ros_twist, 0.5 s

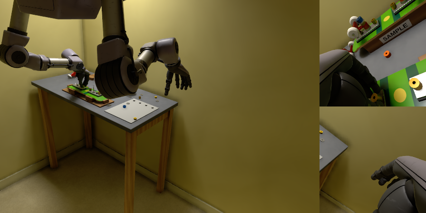R 306 -330 1006, 0 0 -100, 100 0 0, 96, tips 15 -12 123, 26 105 124, 5 106 125, -16 106 122, -40 102 103. L 315 324 847, -4 10 -99, -96 -27 1, 13, tips 15 -33 124, 22 -60 126, 5 -61 125, -12 -41 58, -27 -38 52. Base. Camera -499 -775 1348, 76 48 -43, 57 -82 8

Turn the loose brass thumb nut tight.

right_twist: {linear: {x: 0.000, y: 0.000, z: 0.000}, angular: {x: 0.00, y: 0.00, z: 0.00}}
right_gripper: {position: 0.096}
right_thumb: {thumb_x: 0.000, thumb_y: 0.000, thumb_z: 0.000}
right_index: {index_x: 0.000, index_y: 0.000, index_z: 0.000}
right_middle: {middle_x: 0.000, middle_y: 0.000, middle_z: 0.000}
right_ring: {ring_x: 0.000, ring_y: 0.000, ring_z: 0.000}
right_little: {little_x: 0.000, little_y: 0.000, little_z: 0.000}
left_twist: {linear: {x: 0.001, y: 0.000, z: 0.002}, angular: {x: 0.01, y: -0.01, z: 0.70}}
left_gripper: {position: 0.015}
left_thumb: {thumb_x: 0.000, thumb_y: 0.002, thumb_z: 0.000}
left_index: {index_x: 0.000, index_y: -0.004, index_z: 0.000}
left_middle: {middle_x: 0.000, middle_y: -0.002, middle_z: 0.001}
left_ring: {ring_x: 0.000, ring_y: 0.002, ring_z: 0.014}
left_little: {little_x: 0.000, little_y: 0.001, little_z: 0.009}
cmd_vel: {linear: {x: 0.000, y: 0.000}, angular: {z: 0.000}}
